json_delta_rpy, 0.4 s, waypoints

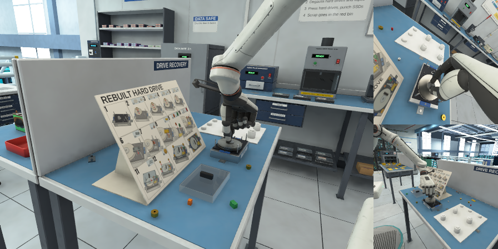R 614 -264 69, 1 -2 -100, 14 -99 3, 0, tips 21 48 176, 30 76 177, 9 62 105, -14 57 94, -30 56 84. Base. Camera 182 433 369, 66 -69 -31, -71 -70 4

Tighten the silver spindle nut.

{"arm": {"position": {"x": -1.4, "y": -0.6, "z": -6.1}, "rotation": {"roll": -0.1, "pitch": -0.4, "yaw": 26.4}, "thumb": {"thumb_x": 0.2, "thumb_y": 0.2, "thumb_z": 0.0}, "index": {"index_x": 0.1, "index_y": 0.6, "index_z": 0.1}, "middle": {"middle_x": 0.0, "middle_y": 0.0, "middle_z": -0.5}, "ring": {"ring_x": -0.1, "ring_y": 0.1, "ring_z": 0.0}, "little": {"little_x": -0.4, "little_y": 0.1, "little_z": -0.3}}, "base": {"forward": 0.0, "left": 0.1, "turn_left": 0.0}}
